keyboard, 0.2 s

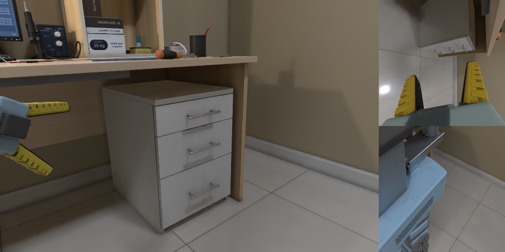R -261 153 450, 31 50 81, 18 -87 46, 92. Base. Camera 446, -1 28 96, 100 2 0

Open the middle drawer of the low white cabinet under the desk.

B 13 0 0.8
